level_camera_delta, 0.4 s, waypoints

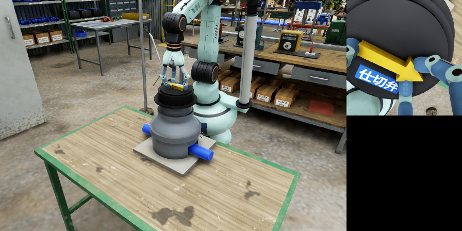R 1 390 977, -2 100 -1, -82 -1 58, 52, tips 0 -64 146, 16 11 147, -15 11 146. Base. Camera 732, 0 49 87, 100 -1 0

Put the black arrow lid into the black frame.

R500508500499501498486t500533497i472481479m527480480 B500500500
